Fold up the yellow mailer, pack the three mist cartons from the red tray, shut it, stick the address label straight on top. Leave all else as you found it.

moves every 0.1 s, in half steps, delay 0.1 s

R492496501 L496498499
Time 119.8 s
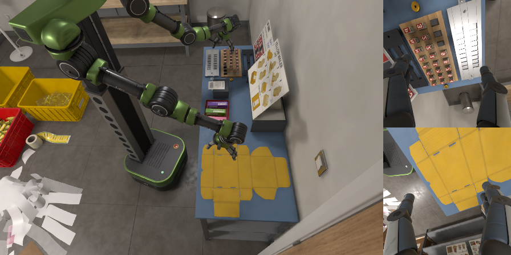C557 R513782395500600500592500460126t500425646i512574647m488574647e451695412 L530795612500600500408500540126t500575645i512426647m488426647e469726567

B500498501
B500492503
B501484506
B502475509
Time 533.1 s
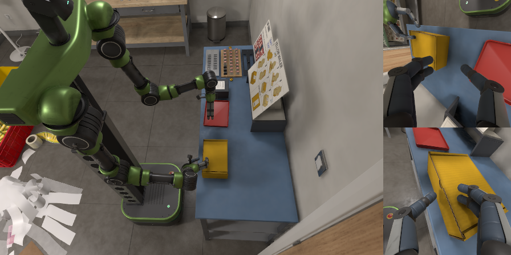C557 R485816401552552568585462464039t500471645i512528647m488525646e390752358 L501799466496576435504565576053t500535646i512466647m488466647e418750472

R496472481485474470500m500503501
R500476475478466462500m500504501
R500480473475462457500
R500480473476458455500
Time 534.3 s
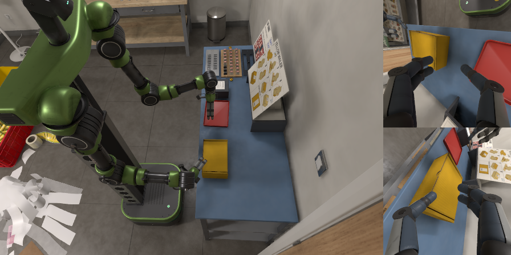C557 R485805389540548578543415530040t500471645i512528647m488528647e385752359 L501799466496576435504565576053t500535646i512466647m488466647e418750472

R500480473474460455500
R500480473474460453500
R500480475474460453500
R500480475474458453500
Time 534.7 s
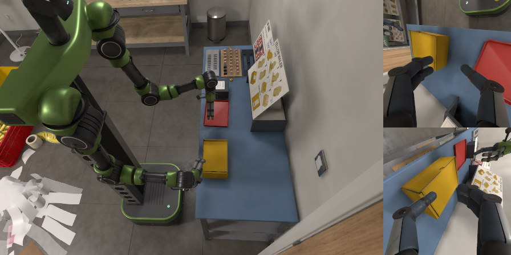C557 R485802385534550579510414550040t500471645i512528647m488528647e382751359 L501799466496576435504565576053t500535646i512466647m488466647e418750472

R500480473474458455500
R502480474474460455500
R502478474474460453500
R500478475476460453500
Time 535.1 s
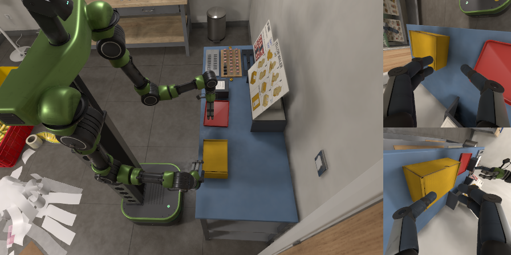C557 R486799381529554579474425560040t500471645i512528647m488528647e380751360 L501799466496576435504565576053t500535646i512466647m488466647e418750472

R499482479480466462500
R499490487487478476500
hold
hold
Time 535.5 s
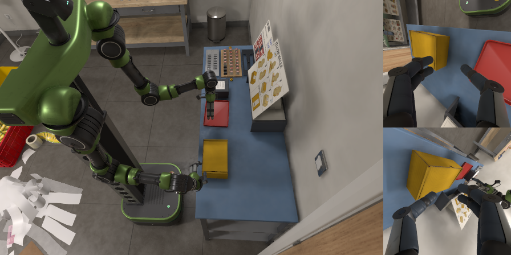C557 R486796377525557578447441561040t500471645i512528647m488528647e378751361 L501799466496576435504565576053t500535646i512466647m488466647e418750472

hold
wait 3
R496498501
hold
hold
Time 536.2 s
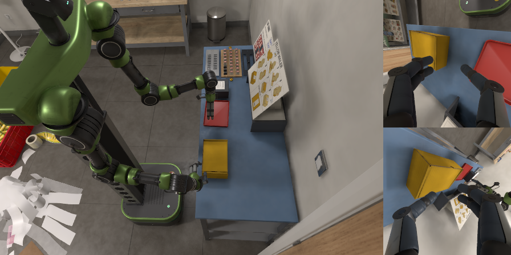C557 R486796377525558578445442560040t500471645i512528647m488528647e377751361 L501799466496576435504565576053t500535646i512466647m488466647e418750472

hold
R498498500 B499500500
B493504498
B483510495
B470518492
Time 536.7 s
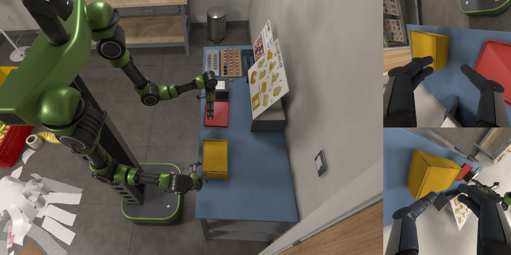C557 R485796377525558578445442560040t500471645i512528647m488528647e376751362 L501799466496576436504565576053t500535646i512466647m488466647e417750473

B459524490
B451528487
B447531486
B446531486
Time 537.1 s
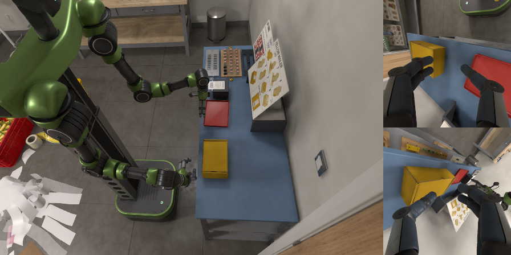C557 R468796384527557577447442562040t500471645i512528647m488528647e359751372 L487799472494576436506565576053t500535646i512466647m488466647e403750481

B449530487
B455526488
B464521490
B475514493
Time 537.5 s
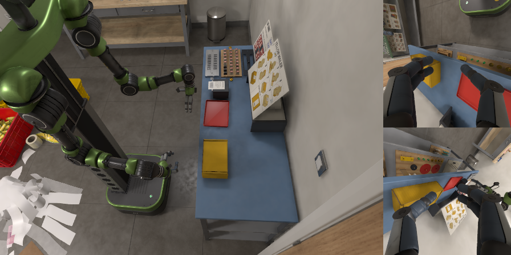C557 R446796395531558576449442564040t500471645i512528647m488528647e337751386 L467799482492576436509565576053t500535646i512466647m488466647e385750494

B488507496
hold
hold
hold
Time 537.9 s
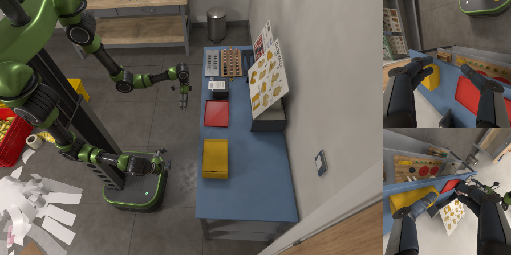C557 R439795398532558575450442565040t500471645i512528647m488528647e330751391 L461799485491576436510565575053t500535646i512466647m488466647e380750498

hold
hold
hold
hold
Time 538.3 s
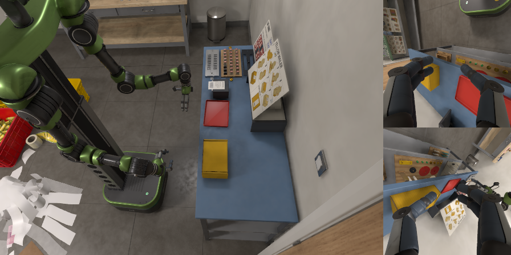C557 R440796397531558576451442565040t500471645i512528647m488528647e330751390 L463799484491576436510565576053t500535646i512466647m488466647e380750498

hold
hold
hold
hold
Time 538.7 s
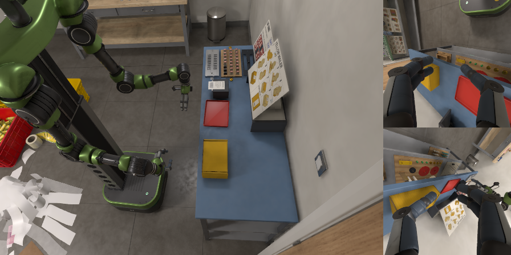C557 R440796397531558575451442565040t500471645i512528647m488528647e330751391 L462799485491576436510565576053t500535646i512466647m488466647e380750498

hold
hold
R498504500 L498504500
R500518500e502518498 L500518500e502518500
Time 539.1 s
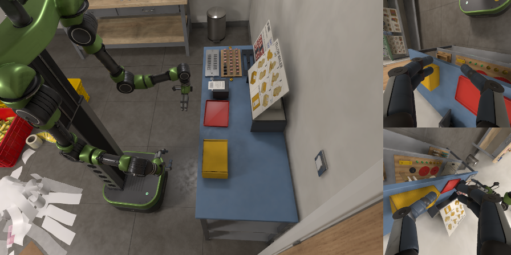C557 R440796397531558575450442565040t500471645i512528647m488528647e330751391 L462799485491576436510565576053t500535646i512466647m488466647e380750498

R500538500e502536498 L500538500e502536500
R498556500e502552500 L498554500e500550500
R498562500e500554500 L498560500e500554500
R498558500e500554500 L498558500e500554500
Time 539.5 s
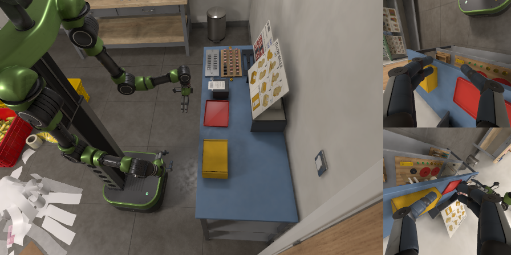C557 R440801397531558575450442565040t500471645i512528647m488528647e330755391 L462804485491576436510565576053t500535646i512465647m488466647e380754498

R498556500e500554500 L498556500e502554500
R498552500e500554500 L498552500e502554500
R498550500e500554500 L498548500e502554500
R498538500e500554500 L498538500e502554500
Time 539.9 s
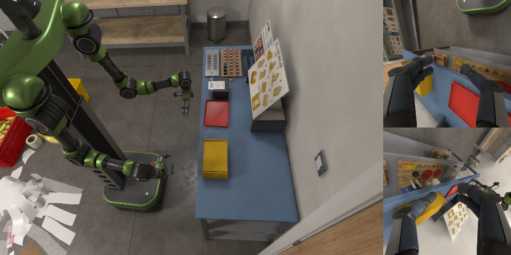C557 R440811397531558576450442565040t500471645i512528647m488528647e330764391 L462814485491576436510565576053t500535646i512465647m488466647e380763498

R498522500 L498522500
hold
hold
hold
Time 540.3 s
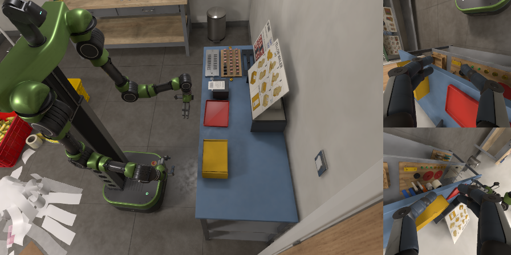C557 R440816397531558575451442565040t500471645i512528647m488528647e330771391 L462819485491576436510565576053t500535646i512465647m488466647e380770498

R534494487493506503500t500495501i500504500m500504500 L507492535495474495500t500496500i500504500m500505500
R573486472487512506500t500487501i500513500m500513500 L517482573489448490500t500488500i500512500m500512500
R603480461483516508500t500480501i500520500m500521500 L525474603484428487500t500488500i500512500m500512500
R611480458480518509500t500475500i500525500m500526500 L528470611482422485500t500497499i500502499m500503499
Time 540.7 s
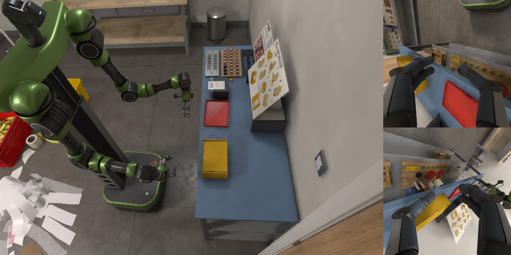C557 R444815395533560573453443568049t500466646i512532647m488532647e334772389 L464818489500575434503566575045t500531646i512469647m488470647e378770499

R611478458480520509500t500474499i500526499m500527499 L528470611482420485500t500488496i500509497m500510497
R612478456478520509500t500479499i500521499m500520499 L528468609484420485500t500496499i500503499m500503499
R611476458480520509500t500486499i500514499m500514499 L527470607484420485500t500488497i500510498m500510498
R612476456480518509500 L527470607484420485500t500483493i500514496m500514496
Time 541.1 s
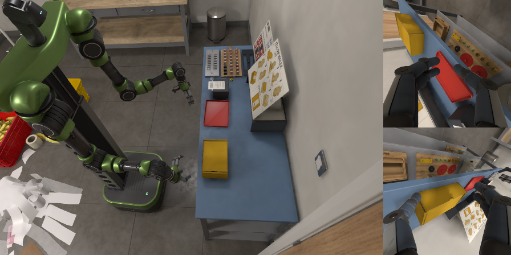C557 R463813388536569562464449578110t500436646i512562647m488563647e352772385 L470813508537566435477574563023t500519644i512479645m488480645e373771501

R611478458480518509500m500503500 L529470605482420483500t500502501i500499501m500499501
R612478456478518509500 L529470605482420483500t500509504i500495503m500494503
R612478456478520509500 L529470605484420485500m500491503
R611476458478520509500 L529470605484420485500
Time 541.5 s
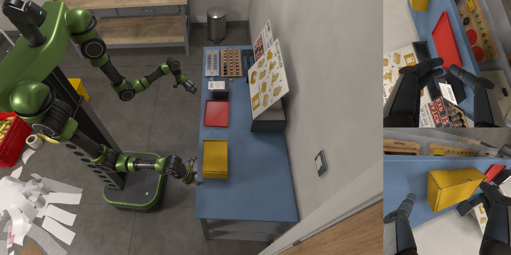C557 R482809381538578550475457587123t500429645i512569647m488570646e372769382 L476808526569556453460583539016t500516643i512483645m488484645e370772502

R611476458478520509500 L531468604484420485500
R611476458481518507500 L530470597484424485500
R611478458481518507500 L520478570488446488500
R605478459481518507500 L509488538493470493500
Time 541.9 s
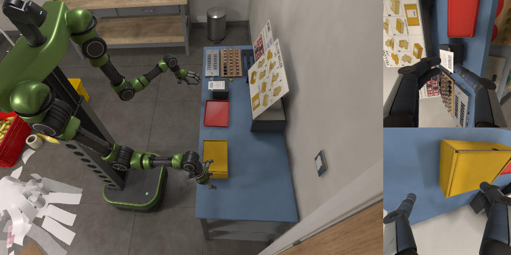C557 R502806373538585536487466593123t500429645i512569647m488570646e392760380 L482803544587547485455588511024t500521645i512480647m488479646e370772503

R573484470485514506500
R537490483
hold
hold
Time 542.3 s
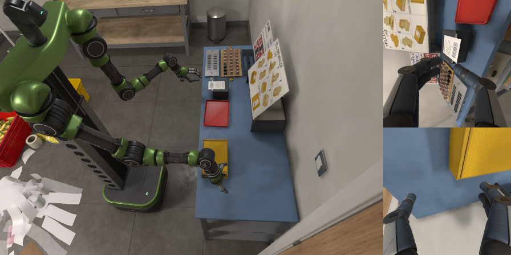C557 R516804368537589525496474596123t500429645i512569647m488570647e408749380 L483802549590544495456590502024t500521645i512480647m488479647e370772503

hold
hold
R498498500
R498498500
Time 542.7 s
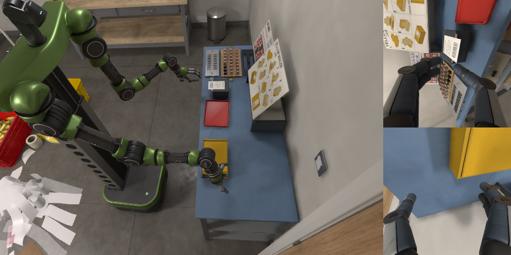C557 R516803367538589525496474597123t500429645i512569647m488570647e408748380 L483801549590544495457590502024t500521645i512480647m488479647e370772503

L501500496
hold
hold
hold
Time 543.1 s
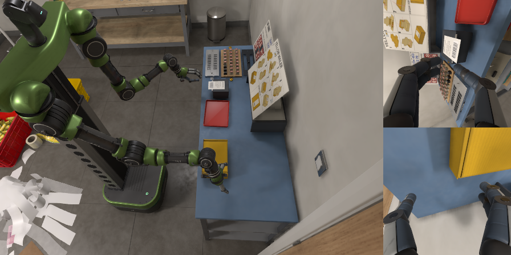C557 R516803368538589525496474597123t500429645i512569647m488570647e408748380 L483802549590544495457590502024t500521645i512480647m488479647e370772503

hold
L511528496500500488500
L521558493500500476500
L530580488499500465500
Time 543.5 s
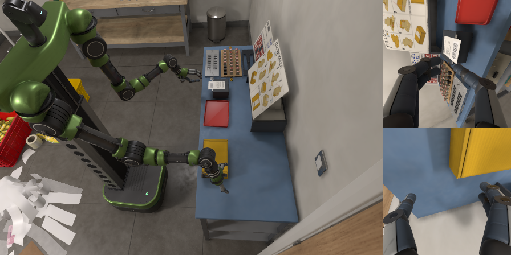C557 R516803368538589525496474597123t500429645i512569647m488570647e408748380 L484804549591541495459591502025t500521645i512480647m488479647e370772503

L534580489498500461500
L540568492497498465500
L545554497498498469500
L547534499499498480500
